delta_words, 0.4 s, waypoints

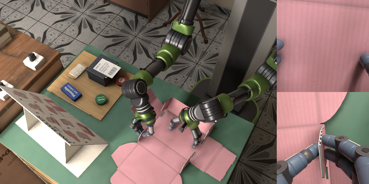R -26 1131 541, -14 98 -16, -78 0 63, 0, tips 0 -9 145, 12 6 146, -12 7 147. L 150 1170 541, -15 96 -22, -78 2 62, 109, tips 0 62 145, 12 -62 147, -12 -66 145. Base. Camera 1989, -3 83 55, 100 4 0

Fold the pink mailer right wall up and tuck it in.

R right 20 up 10 away 25 tipnear 3 tipleft 4t500514493i500491496m500486494 L right 4 down 20 tipright 1 close 2t500500501i500500500m500504502 B500500501
